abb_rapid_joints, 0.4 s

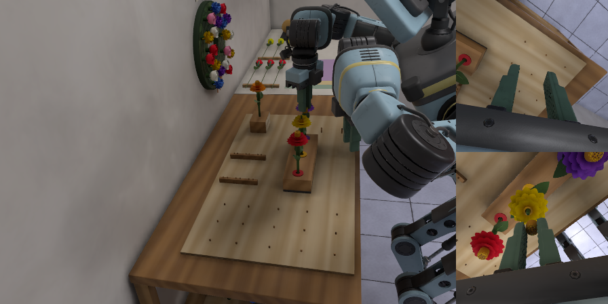R joints 136 12 -83 95 105 -99 -65, 447 4 1025, 0 -1 -100, -50 -87 1, 14. L joints 154 58 -89 136 -57 96 -79, 317 221 1042, 0 -1 -100, -35 94 -1, 32. Torso joints 357. Base. Camera 332 1062 1545, 28 -80 -53, -96 -26 -10
T_ROB_R: MoveAbsJ [135.6,12.2,-82.7,95.3,105.5,-99.3,-64.7], vmax, fine, tool0;
T_ROB_R: g_MoveTo 14.4;
T_ROB_L: MoveAbsJ [153.5,57.7,-89.2,136.3,-56.9,96.3,-79.1], vmax, fine, tool0;
T_ROB_L: g_MoveTo 31.6;
Set_torso [357.2];
Set_base [0.0,0.0,0.0];

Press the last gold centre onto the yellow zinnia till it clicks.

T_ROB_R: MoveAbsJ [135.2,12.5,-83.7,94.1,104.8,-98.7,-66.5], vmax, fine, tool0;
T_ROB_R: g_MoveTo 0.4;
T_ROB_L: MoveAbsJ [153.4,57.7,-89.3,136.4,-57.1,96.2,-79.1], vmax, fine, tool0;
Set_torso [358.1];
Set_base [0.1,0.0,0.0];
